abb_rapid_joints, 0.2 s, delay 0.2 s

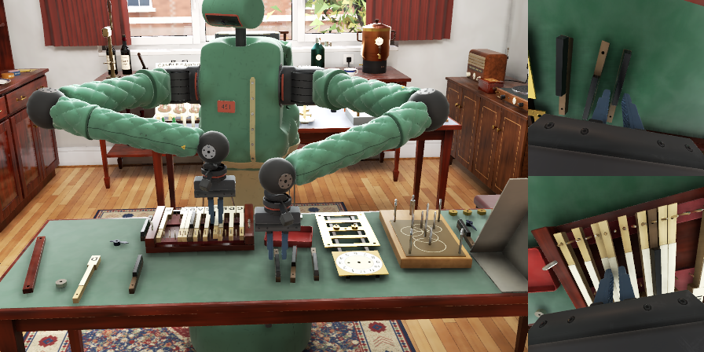R joints 94 30 -101 115 89 -81 -103, 648 4 857, 0 0 -100, 14 -99 0, 11. L joints 94 42 -103 100 -90 79 64, 803 187 837, 0 0 -100, 12 -99 0, 22. Torso joints 574. Base. Camera 2026 288 1490, -93 -10 -34, -10 99 -1
T_ROB_R: MoveAbsJ [93.8,30.3,-100.6,115.3,88.8,-80.6,-103.1], vmax, fine, tool0;
T_ROB_R: g_MoveTo 11.0;
T_ROB_L: MoveAbsJ [93.6,42.2,-102.9,99.7,-89.5,78.8,63.9], vmax, fine, tool0;
T_ROB_L: g_MoveTo 22.0;
Set_torso [573.6];
Set_base [0.0,0.0,0.0];

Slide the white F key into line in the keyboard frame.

T_ROB_R: MoveAbsJ [93.8,30.3,-100.6,115.3,88.8,-80.6,-103.2], vmax, fine, tool0;
T_ROB_R: g_MoveTo 0.0;
T_ROB_L: MoveAbsJ [92.8,42.0,-103.2,99.4,-90.3,78.1,64.0], vmax, fine, tool0;
